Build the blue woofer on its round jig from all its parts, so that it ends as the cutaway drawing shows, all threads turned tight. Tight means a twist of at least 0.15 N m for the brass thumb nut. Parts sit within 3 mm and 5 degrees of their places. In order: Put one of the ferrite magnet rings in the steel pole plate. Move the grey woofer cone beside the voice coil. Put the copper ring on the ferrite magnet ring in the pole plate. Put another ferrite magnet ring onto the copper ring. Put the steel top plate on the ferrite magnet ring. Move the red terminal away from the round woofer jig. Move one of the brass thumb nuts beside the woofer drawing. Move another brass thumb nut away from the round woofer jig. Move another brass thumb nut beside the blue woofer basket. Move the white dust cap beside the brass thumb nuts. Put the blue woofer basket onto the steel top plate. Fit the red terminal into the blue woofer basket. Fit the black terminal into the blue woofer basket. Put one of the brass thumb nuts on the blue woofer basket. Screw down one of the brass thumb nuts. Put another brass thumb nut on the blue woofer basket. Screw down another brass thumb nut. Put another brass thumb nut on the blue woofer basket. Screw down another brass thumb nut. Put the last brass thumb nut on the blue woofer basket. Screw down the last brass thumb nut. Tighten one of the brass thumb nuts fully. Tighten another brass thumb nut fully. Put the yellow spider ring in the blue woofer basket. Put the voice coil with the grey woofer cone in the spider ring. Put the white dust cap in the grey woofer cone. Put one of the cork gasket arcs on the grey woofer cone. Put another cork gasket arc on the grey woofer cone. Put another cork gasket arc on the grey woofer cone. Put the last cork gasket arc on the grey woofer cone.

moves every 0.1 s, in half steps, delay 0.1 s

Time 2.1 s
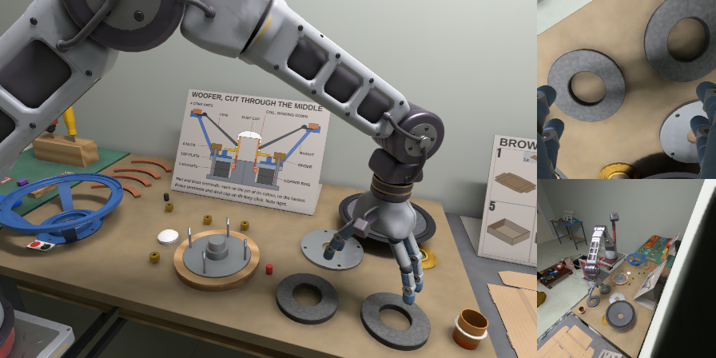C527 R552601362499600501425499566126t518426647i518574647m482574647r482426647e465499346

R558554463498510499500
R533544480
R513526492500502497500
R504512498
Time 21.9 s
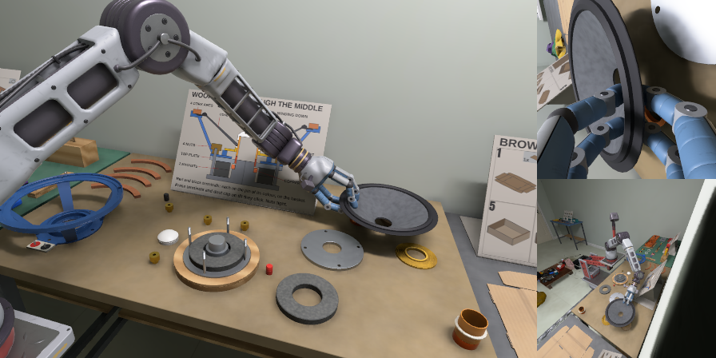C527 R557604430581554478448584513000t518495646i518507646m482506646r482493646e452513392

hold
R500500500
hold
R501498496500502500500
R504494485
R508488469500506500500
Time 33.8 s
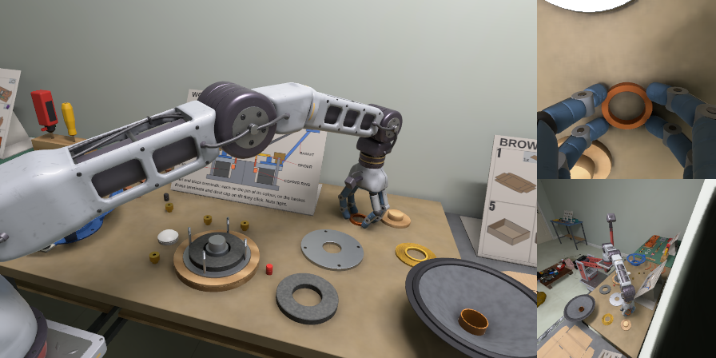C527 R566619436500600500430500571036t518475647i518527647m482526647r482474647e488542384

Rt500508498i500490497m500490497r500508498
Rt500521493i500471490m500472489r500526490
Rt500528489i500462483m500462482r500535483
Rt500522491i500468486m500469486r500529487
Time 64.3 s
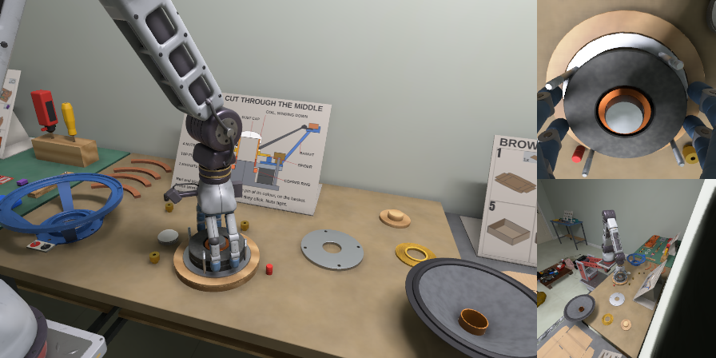C527 R478611392500600499462501593121t519430647i518567647m482568647r482429647e435474355

Rt500499500
R500498500i500501500
R500488500
R500474500
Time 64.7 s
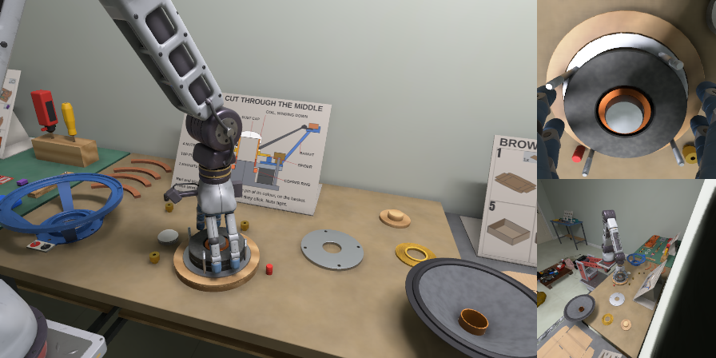C527 R478611392500600499462501593126t518426647i518574647m482574647r482427647e435474355

R500454500
R500440500
R500444500
R500460500
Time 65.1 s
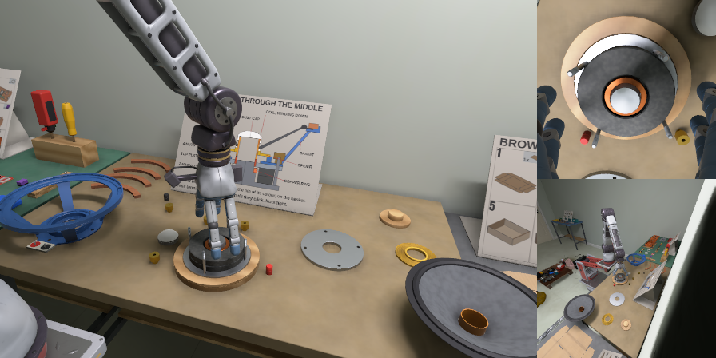C527 R478601392500600499462501593126t518426647i518574647m482574647r482427647e430471350

R500480500
R500492500
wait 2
Rt500498499i500501499m500502499r500498499
Rt500491495i500509495m500509495r500490495
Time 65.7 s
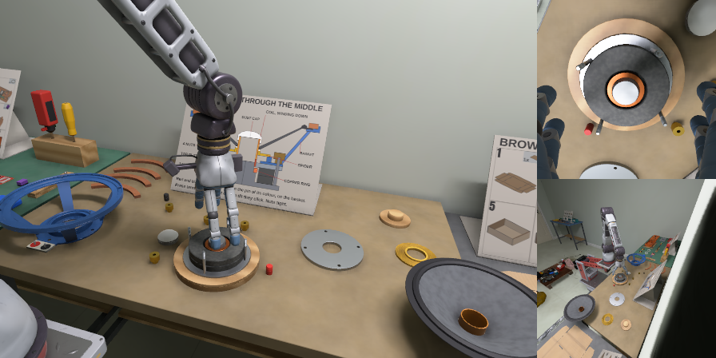C527 R478597392500600499462501593126t518426647i518574647m482574647r482426647e427469347

Rt500482489i500519489m500519489r500481489
Rt500478483i500524484m500524484r500476484
Rt500482485i500520486m500520486r500480486
hold
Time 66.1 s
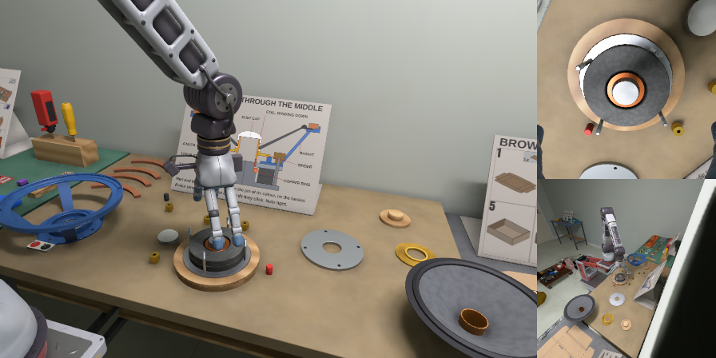C527 R478597392500600499462501593126t518405632i518594635m482594635r482406635e427469347

Ri500505496
Rt500499499
hold
R509500502t500504503i500496502m500496502r500504502
R524500505500502500500t500507507i500492505m500492505r500508505
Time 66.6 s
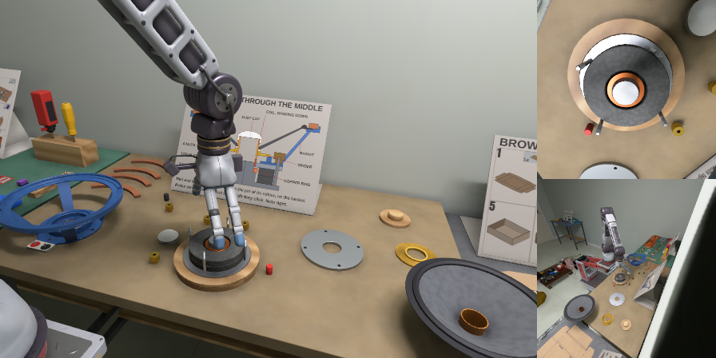C527 R478597392500600499462501593126t518400627i518602629m482602629r482398629e427469347

R553502510500508500500t500510508i500489506m500490506r500511506
R584504515500512500500t500511509i500489507m500489507r500511507
R606508519500514500500t500506504i500495503m500493504r500507504
R614512521501516498500t500504503i500495504r500504503
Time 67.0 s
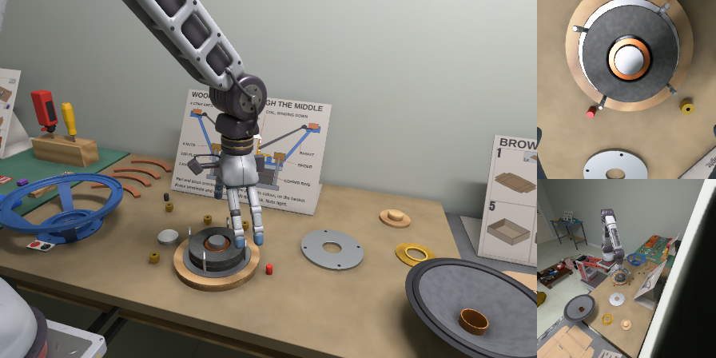C527 R491597395500600499468501595126t518412637i518590636m482590636r482410636e434472351

R619518521501518498500t500499499i500499500r500501500
R619524521501518498500t500507504i500488506m500488506r500512506
R618530523501516498500t500500501i500499501m500501500r500501501
R616534522501516498500t500499500m500501500
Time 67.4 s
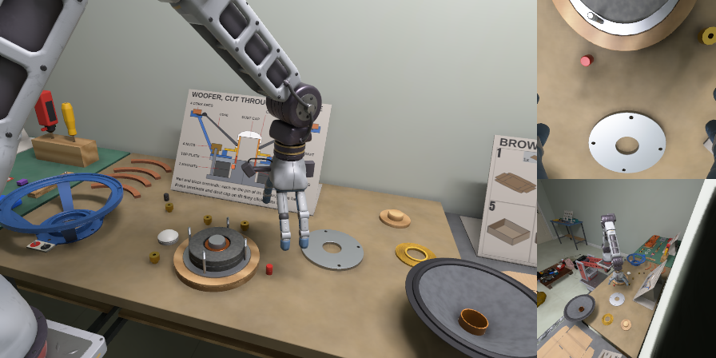C527 R516601399500600499480501598126t518416640i518583640m482583640r482417640e450481358

R612538521501516498500t500509504i500486506m500486506r500513506
R604540518501516498500t500501500i500501500m500500501r500499500
R578540516501512498500i500503499r500497499
R546536509
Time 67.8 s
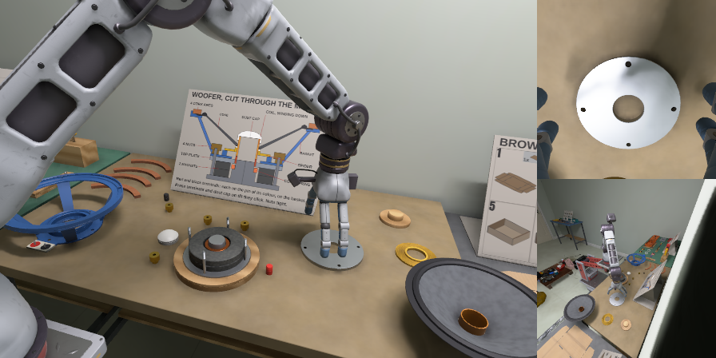C527 R538609404499600500491500600126t518418641i518580642m482580642r482420642e467495364

R519526504501502498500t500498499
hold
hold
hold
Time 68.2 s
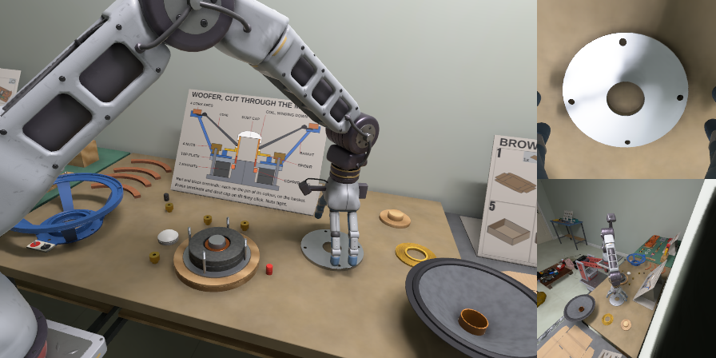C527 R542614404500600500493500600126t518415640i518585640m482585640r482415640e473501365

hold
R500514500
R498528499500498500500
R498534499
R498526499
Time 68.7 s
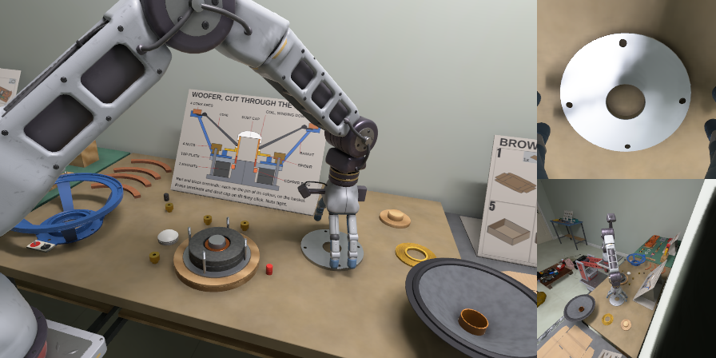C527 R542616404500600500492500600126t518415640i518585640m482585640r482415640e474502366

R500516500
hold
hold
Rt500502502i500497502m500496503r500503502
Rt500505504i500494504m500492504r500507504
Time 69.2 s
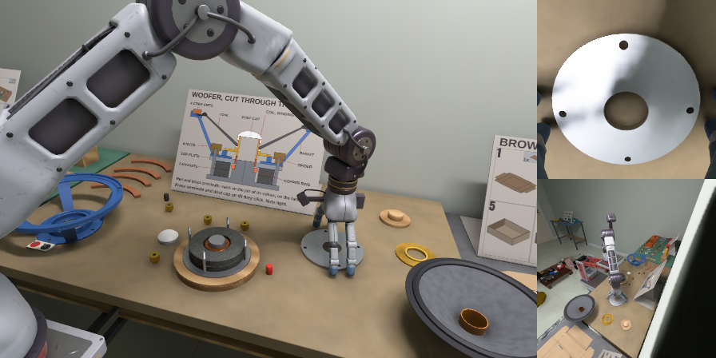C527 R542620404500600500492500600126t518415640i518585640m482585640r482415640e475503367

Rt500505504i500494504m500492505
Rt500505503i500493504m500492504r500506504
Rt500504502i500493503m500494503r500505503
Rt500504502i500493503m500493502r500506503
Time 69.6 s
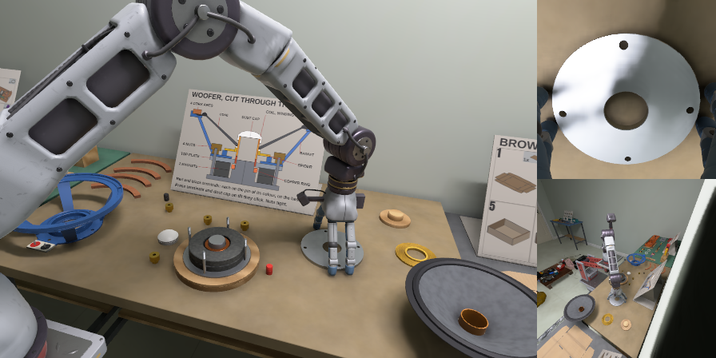C527 R542620404500600500492500600126t518420644i518579644m482577645r482421644e475503367

Ri500494502m500494501r500507502
Rt500503502i500496501m500501500r500507501
R500502500t500504501i500499500m500501500r500501500
R500508500t500506501r500498500
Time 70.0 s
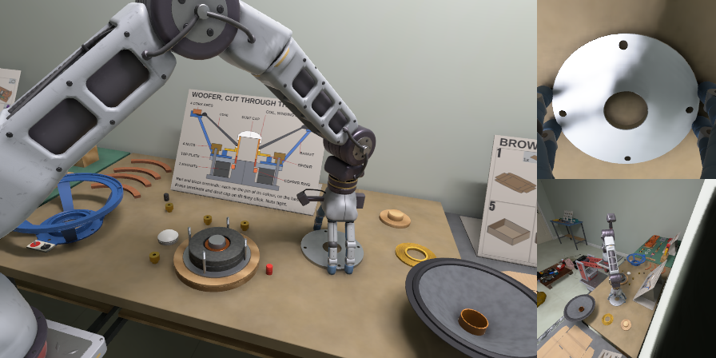C527 R542620404500600500492500600126t518424646i518574646m482574646r482425646e475503367

R499516502t500504500i500498501r500503501
R499522502496500499500t500505502i500491503m500493503r500512504
R499528502t500509504i500485505m500488504r500518505
R499530502502500501500i500485505r500516505
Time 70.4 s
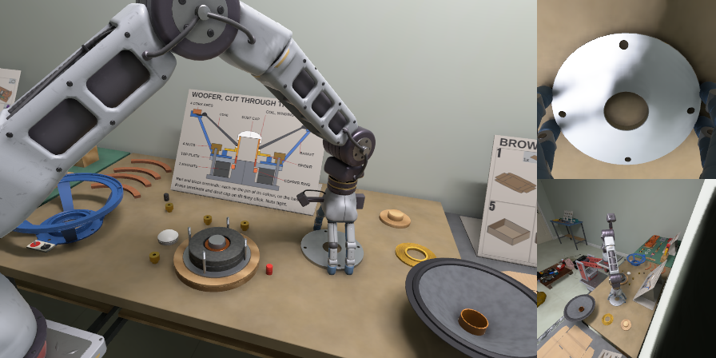C527 R542620404500600500492500600126t519425645i518575645m482576646r482425645e475503367

R498530499506500502500t500510503i500485504m500487504
R498530499503500500500i500486504
R498530499500500500500
R498530499499500502500
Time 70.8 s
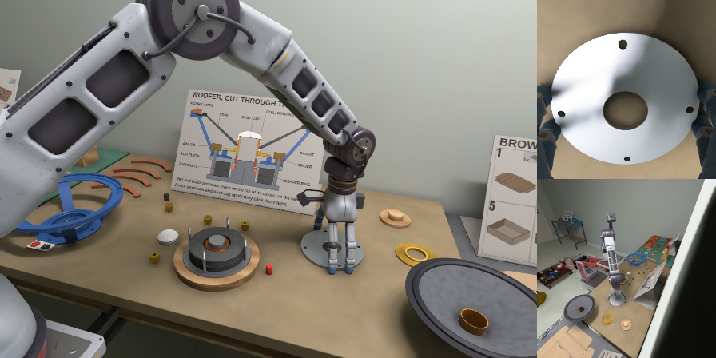C527 R542620405501600500492500600126t519425646i518573646m482574646r482425645e475503367

hold
R498530499500500500500
hold
hold
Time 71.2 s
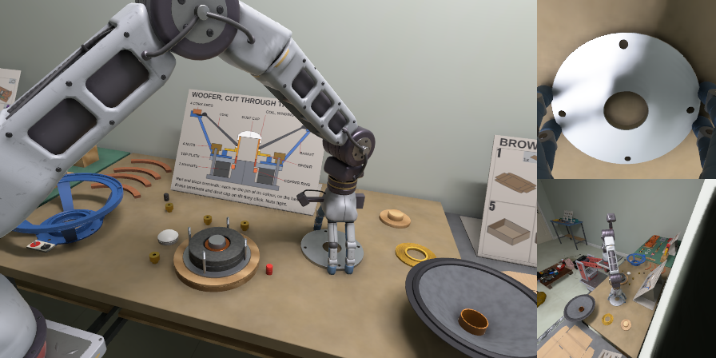C527 R542620404501600500492500600126t519425646i518573646m482574646r482425646e475503367

Rt500512504i500483505m500485505r500519505
Rt500518505i500474506m500476506r500528506
R498526499t500521506i500469506m500472507r500532506
R498520499r500532506
R497514500r500532506
R497508500m500472506
R498500499
R498492499
R500486500
R500478500
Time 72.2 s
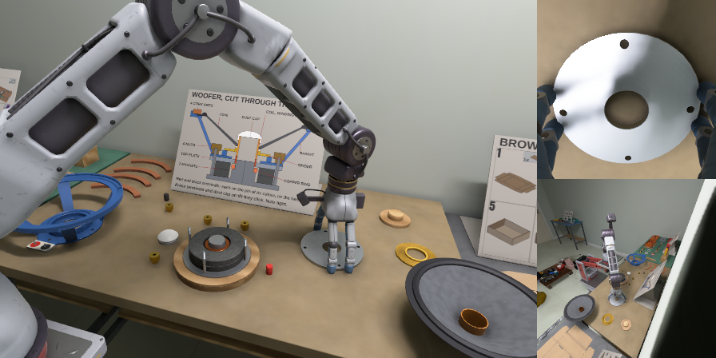C527 R542620404500600500491500600126t519427647i518573646m482573647r482427646e474503366

R502470501
R500468500
R502468501
R500474500
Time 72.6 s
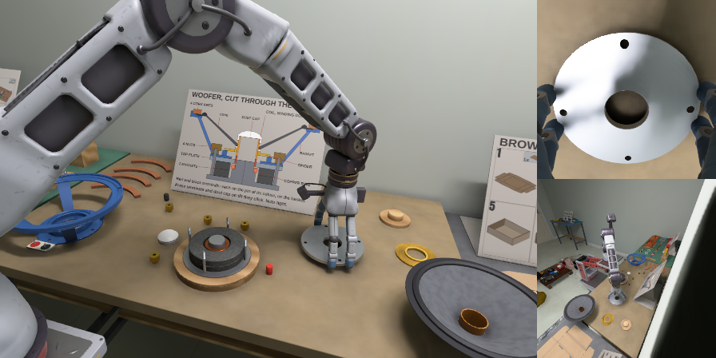C527 R542616404500600500492500600126t519428647i518573646m482573647r482427646e473501366

hold
R500492500
hold
hold
R496492499
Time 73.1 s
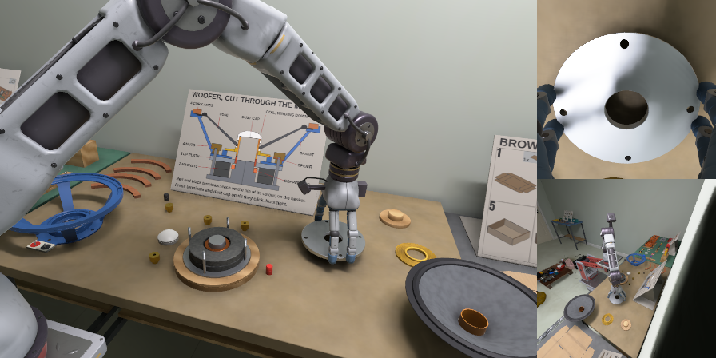C527 R542613404500600500492500600126t519428647i518573646m482573647r482427646e472500365

R488488499500502500500
R475482496500504500500
R465478494500506500500
R453470490500506500500
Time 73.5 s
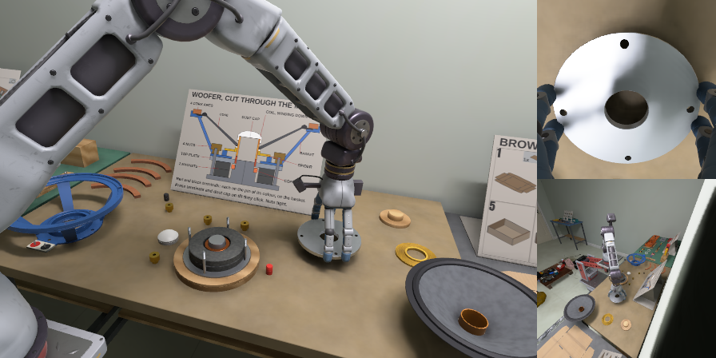C527 R538611404500600500493500600126t519428647i518573646m482573647r482427646e470498365

R441464488499508502500
R431458486499510502500
R425456487500512500500
R422456484500512500500
